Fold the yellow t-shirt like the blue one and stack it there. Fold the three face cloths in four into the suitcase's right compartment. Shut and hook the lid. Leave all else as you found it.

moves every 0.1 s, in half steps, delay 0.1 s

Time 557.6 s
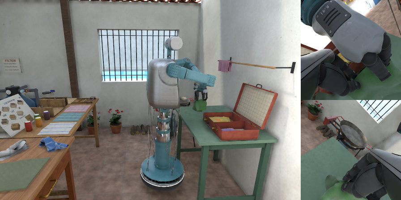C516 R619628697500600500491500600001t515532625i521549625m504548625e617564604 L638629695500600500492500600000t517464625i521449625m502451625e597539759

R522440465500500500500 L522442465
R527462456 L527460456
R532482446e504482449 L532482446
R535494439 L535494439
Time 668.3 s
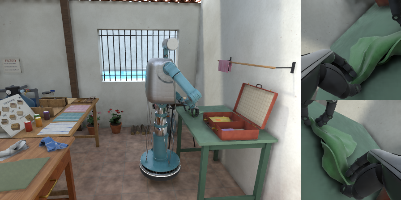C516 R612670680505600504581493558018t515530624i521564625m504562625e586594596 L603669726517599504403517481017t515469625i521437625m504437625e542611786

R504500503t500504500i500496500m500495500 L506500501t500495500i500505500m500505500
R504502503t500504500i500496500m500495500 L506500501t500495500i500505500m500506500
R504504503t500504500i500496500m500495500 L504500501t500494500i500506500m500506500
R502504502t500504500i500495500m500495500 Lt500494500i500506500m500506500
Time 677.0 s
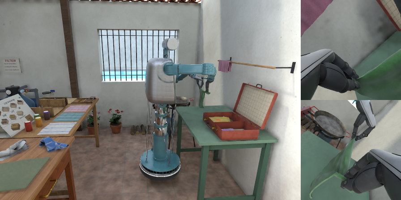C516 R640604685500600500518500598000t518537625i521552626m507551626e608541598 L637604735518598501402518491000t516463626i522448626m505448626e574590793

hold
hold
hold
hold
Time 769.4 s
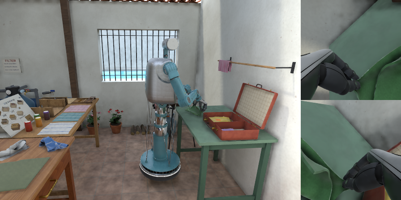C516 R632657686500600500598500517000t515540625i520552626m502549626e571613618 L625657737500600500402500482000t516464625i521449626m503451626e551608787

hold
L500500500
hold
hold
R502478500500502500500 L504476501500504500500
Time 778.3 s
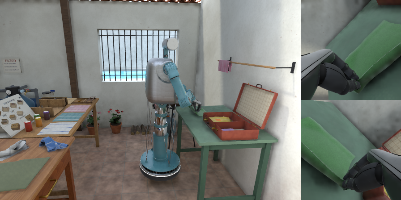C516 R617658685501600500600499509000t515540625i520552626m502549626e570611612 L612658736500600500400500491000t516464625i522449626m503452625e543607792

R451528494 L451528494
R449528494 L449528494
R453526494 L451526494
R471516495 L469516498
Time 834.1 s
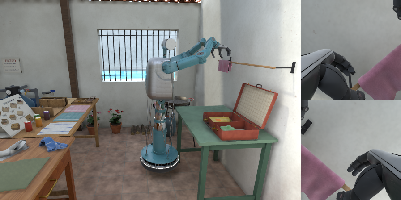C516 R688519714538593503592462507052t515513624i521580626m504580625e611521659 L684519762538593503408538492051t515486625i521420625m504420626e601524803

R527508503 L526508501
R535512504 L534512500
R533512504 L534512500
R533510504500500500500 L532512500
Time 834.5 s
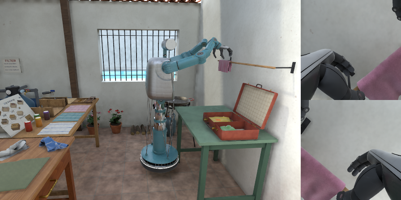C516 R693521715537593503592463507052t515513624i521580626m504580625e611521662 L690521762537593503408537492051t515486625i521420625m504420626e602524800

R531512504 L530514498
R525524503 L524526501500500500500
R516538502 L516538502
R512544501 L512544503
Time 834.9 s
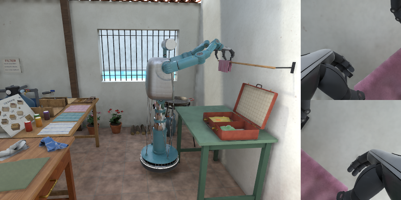C516 R699525716537593503593463508052t515513624i521580626m504580625e611522667 L695525762537593503407537492051t515486625i521420625m504420626e603525796

R510542501 L510540501
R506526501 L508526499
R502510502
hold
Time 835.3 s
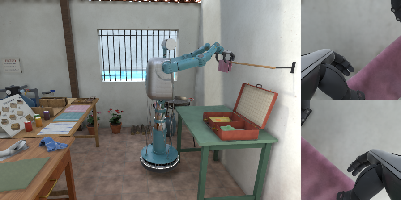C516 R701532716537593503592463507052t515513624i521580626m504580625e613527666 L697532762537593503408537492051t515486625i521420625m504420626e604530797

hold
R500500500
hold
R500500498
hold
R500500498 L500498500
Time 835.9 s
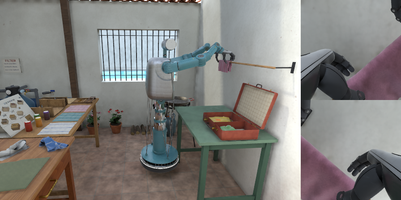C516 R701532716537593503592463507052t515513624i521580626m504580625e613527665 L697532762537593503408537492051t515486625i521420625m504420626e604530797

hold
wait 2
Rt500506500i500495500m500495500 Lt500492500i500505500m500505500
hold
Ri500495500m500495500 Lt500493500i500505500m500505500
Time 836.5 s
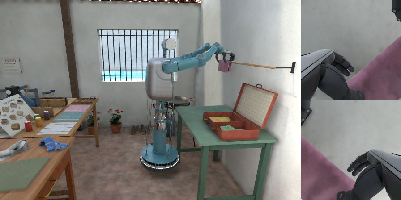C516 R701532715537593503592463507049t515514624i521579626m504579625e613527665 L697532762537593503408537492048t515484625i521421625m504421626e604530797

Rt500504500i500494500m500495500 Lt500494500i500505500m500505500
Rt500503500i500494500m500495500 Lt500495500i500505500m500505500
Rt500503500i500494500m500495500 Lt500495500i500505500m500505500
Rt500503500i500494500m500495500 Lt500495500i500505500m500505500
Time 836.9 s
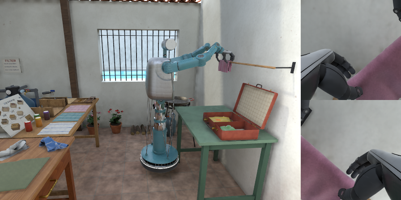C516 R701532715537593503592463507036t516520624i521571626m504572625e613527665 L697532762537593503408537492032t515476625i521428626m504428626e604530797

Rt500503500i500494500m500495500 Lt500494500i500505500m500506500
Rt500504500i500494500m500495500 Lt500494500i500506500m500506500
Rt499504500i500494500m500495500 Lt500493499i500506500m500506500
Rt499504500i500493499m500495500 Lt500492499i500506500m500506500
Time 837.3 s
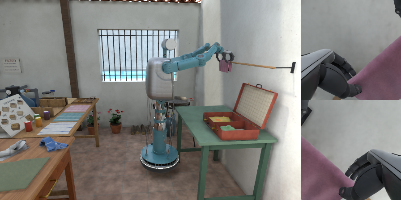C516 R701532715537593503592463507026t516524624i521564626m504566625e613527665 L697532762537593503408537492021t515471625i521435626m504435626e604530797

Rt500504500i500492499m500495500 Lt500496499i500506500m500506500
Rt500504500i500496499m500495500 Li500507499m500507499
Rt500505500i500497499m500494499 Li500508499m500503499
Rt500505500m500493499 Lt500493498i500504498m500504498
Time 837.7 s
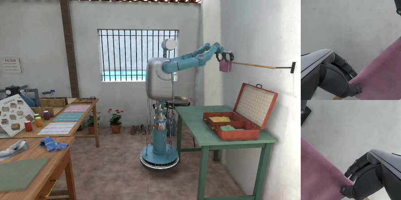C516 R701532715538593503592462507019t515527624i522562626m504562626e613527665 L697531762537593503408537492018t515472626i521439626m504439627e604530797

Rt500506500m500498499 Lt500489498i499506498m500505498
Rt500507499 Lt501487497i499507498
Ri499495498m500495498
Rt501509497i499492498m500493498
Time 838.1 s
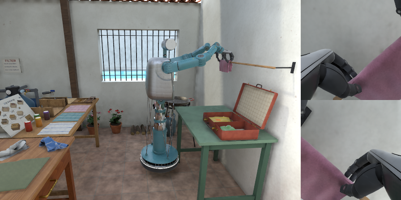C516 R701531715538593503592462507018t515529625i522562626m504562626e613527665 L697531762537593503408537492017t515471625i521439626m504439627e604530797

hold
Li500508497
hold
hold
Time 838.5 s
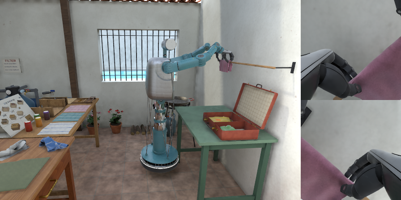C516 R701531715538593503592462508017t515529624i521561626m504561627e613527665 L697531762537593503408537492017t515471625i521439626m504439627e604530797

hold
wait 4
R500502500 L500502500
R500500500t501512497i499491497m500493497 L500500500t501485496i499510497m500507497
Rt501514497i499490497m500492497 Lt501483495i499511497
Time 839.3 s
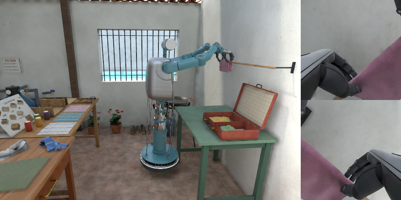C516 R701531715538593503592462508016t515529624i521561626m504561627e613527665 L697531762537593503408537492016t515471625i522440626m504439627e604530797

R500500500 L500498500
R502500500i500492497 L502500500
Rt501510497i500493498m501495498 L504504501m501505498
R506504499 L504504501
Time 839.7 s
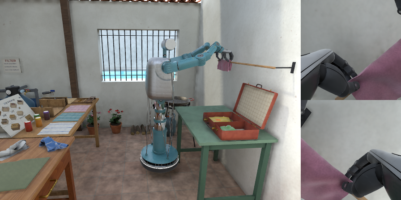C516 R700530715538593503592462508006t515535624i521556625m504557625e613526666 L697530762538593503408538492006t515464624i521443626m504443625e604529797

R504502500 L504502501
R504502500m500495498
R504500500 L504502501
L504500501m500503499
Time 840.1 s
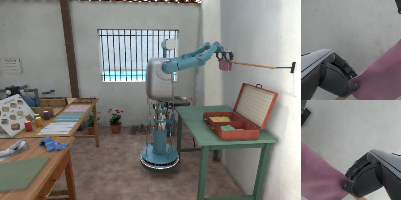C516 R701530715537593503592462508005t515536624i521555625m504557625e613526666 L697530762537593503408537492005t515463623i521443626m504443625e604529796

R504498501 L504498500
hold
R502498500 L502498500
R502498500i500494498 L502498502
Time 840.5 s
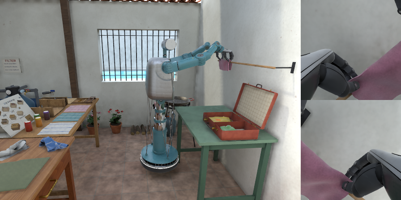C516 R701529715537593503592463508004t515536623i521555625m504556625e613526667 L697529762537593503407537492004t515463623i521444625m504444625e604528796

R502498500 L502498500
L502498500m500503499
R500500500
Rm500496499
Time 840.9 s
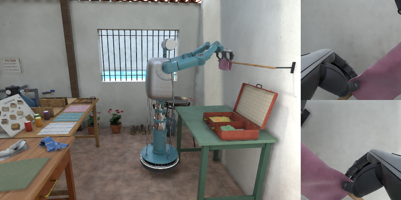C516 R701529715537593503592463508004t515536623i521554625m504556625e612525667 L697529762537593503407537492004t515463623i521444625m504444625e603528796

Li500507497
Rt501509497
Rt502516495i499490496m501494498 Lt502484495i499511496m500505498
Rt503524490i499485493m501491496 Lt503476490i498516493m500508496
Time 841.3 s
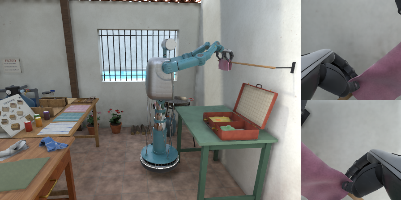C516 R701529715537593503592462507003t515536623i521554625m504555625e612525667 L697529762537593503408537492004t515463623i522444625m504444625e603528796

Rt503524490i499484493 Lt503476490
R502498500t502524490m500490496 L502498502t504476489i499517492m501508496
R500496500 L502496502
R500492502t501525490i496484493m501491496 L500492500
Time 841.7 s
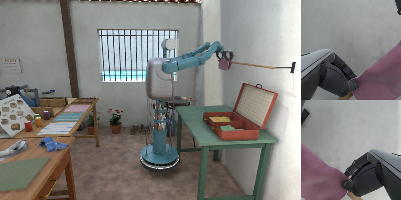C516 R701528715537593503592462507000t517538623i524553625m504553625e612525667 L697528762537593503407537492002t514462623i517445625m504445625e603528796

R500488502t501525489m501491496 L500488500i503517493
R500484500 L502484500
R500480500t500525489m500492496 L502482498t504476490
R500478500 L500478498
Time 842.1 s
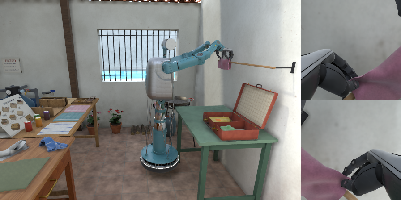C516 R701526715537593503592463507000t519538624i529552625m504550624e612523668 L697525763537593503407537492001t515462623i522446625m505444625e603526794

R500482500 L498480500m500509496
R500490500
Li498517492
Lt503475489
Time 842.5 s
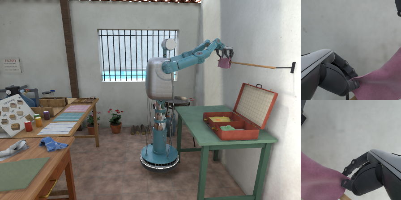C516 R701523715537593503592463507000t519538624i529552625m504549624e611521670 L697522762537593503408537492001t516461623i522445625m504444625e603523793

hold
Li495516493
hold
hold
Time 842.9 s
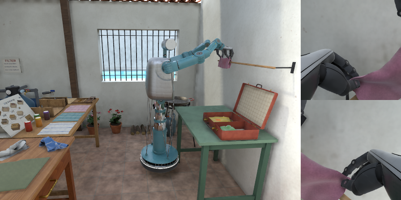C516 R701523715537593503592463507000t519538624i528552625m504549624e611521670 L697522762537593503408537492001t517461623i523445625m504445625e603523793

R500500500 Li498518492m501509496
hold
hold
hold
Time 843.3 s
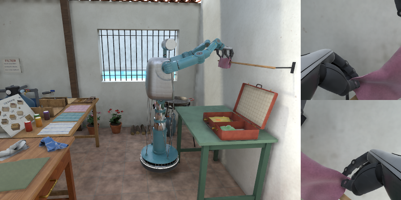C516 R701523715537593503592463507000t519538624i528552625m504549624e611521670 L697522762537593503408537492001t517461624i523446625m505445625e603523793

hold
hold
hold
hold
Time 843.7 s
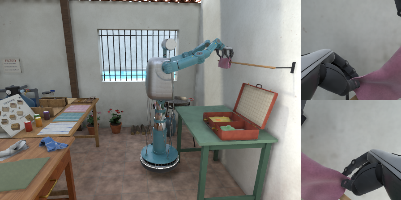C516 R701523715537593503592463507000t519538624i528552625m504549624e611521670 L697523762537593503408537492001t517462624i523446625m505445625e603523793

hold
hold
hold
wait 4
R498488498 L498488502
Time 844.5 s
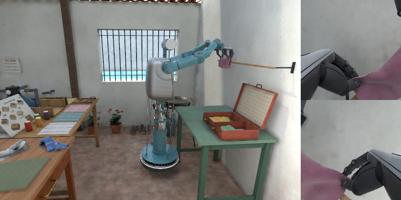C516 R701523715537593503592463507000t519538624i528552625m504549624e611521670 L697522762537593503408537492001t517462624i523446625m505445625e603523793

R495476495 L497476504
R495468493 L495470505
R495470493 L493470505
R493468495500498496500 L492468503501500496500
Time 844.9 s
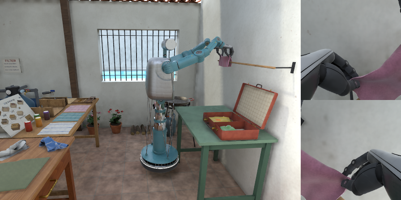C516 R700518714537593503592463507000t519538624i528552625m504549624e610518671 L696518763537593503408537492001t517462624i523446625m505445625e602521792

R490466497499498494500 L490466501501500494500
R488464497499500494500 L488466499501500494500
R488466499501500494500 L488464499501500494500e491482507
R486470500 L486468500
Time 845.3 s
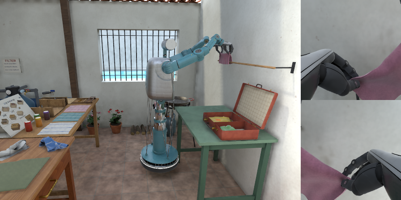C516 R698510714541591503591459508000t519539624i528552625m504549624e609515671 L694511763541591504409541493001t517461624i523446625m505445625e601518792

R484472498500500498500 L484474498500500498500
R484474498 L483474496
R484476498e491480495 L484474498
R482476498 L484476498
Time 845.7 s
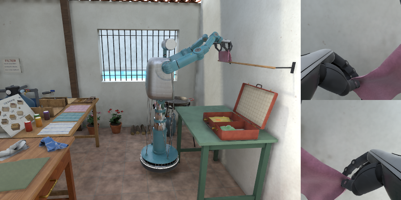C516 R695505714542591503590458508000t519539624i528552625m504549624e608513670 L691505763542591504410542493001t517461624i523446625m505445625e600515793

R482474498 L482476498
R480482498 L477480497
R475488497 L473488497
R473492497 L473492497
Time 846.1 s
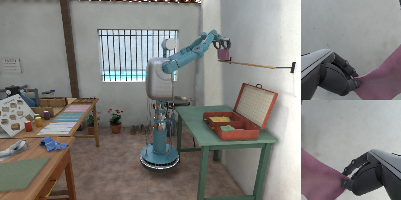C516 R691500713542591503590458508000t519539624i528552625m504549624e606510668 L687500763542591504410542493001t517461624i523446625m505445625e598512793

R471492497 L473494497
R471492497 L473494497
R475494497 L474494499
R486496498 L484496500
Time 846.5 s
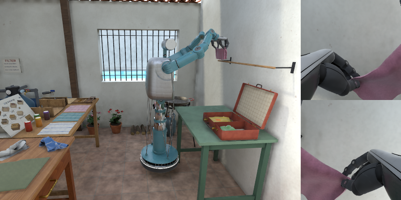C516 R685499713542591503590458508000t519539624i528552625m504549624e607510664 L681499762542590504410543493001t517461624i523446625m505445625e598513797

R494498499 L494498499
hold
L500500500
hold
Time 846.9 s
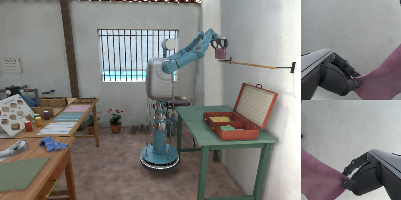C516 R684498713542591503590458508000t519539624i528552625m504549624e606510663 L679498762542591504410542493001t517461624i523446625m505445625e598513798

hold
hold
hold
R479508495 L478506499
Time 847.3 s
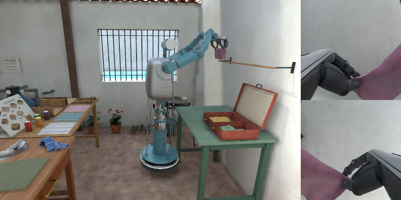C516 R683498713542591503590458508000t519539624i528552625m504549624e606510663 L679498762542591504410542493001t517461624i523446625m505445625e598513798

R457514491 L455510497
R446516487500502500500 L443514499e493514543
R446518487 L443516499e493512539
R454532489 L454532500e496520535
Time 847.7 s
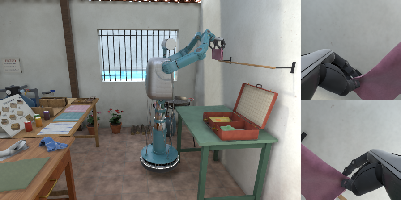C516 R675501711543590503590457507000t519539624i528552625m504549624e607512656 L670501762543590504410543493001t517461624i523446625m505445625e597515804

R463546492 L463546496e500528530
R469556494500500502500 L469554494e498532532
R469556494 L469556494e498532531
R467554496 L467554496e499530524
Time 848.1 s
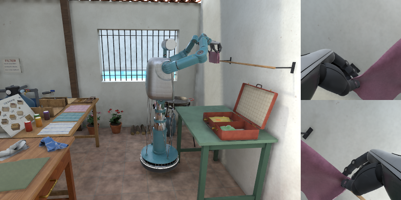C516 R667511710543590503590457507000t519539624i528552625m504549624e608518648 L663510761543590504410543493001t517461624i523446625m505445625e597520811

R467556496 L469556496
R477568497499500508500e503530477 L477568497499500510500
R488582497498500516500e504532481 L488580497498500516500
R492588497498500520500 L492586497498500518500
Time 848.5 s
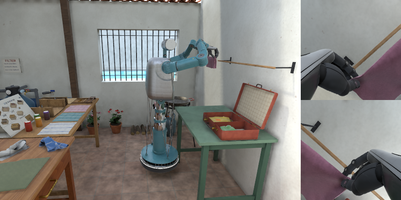C516 R661524709540592503591460507000t519539624i528552625m504549624e609525643 L657524761539592503408539493001t517462624i523446625m505445625e597527816

R492588497498500520500 L492588499498500518500
R492586497498500518500 L492588499498500518500
R492586499498500518500 L492586497498500518500
R492588499498500518500 L492586497498500518500
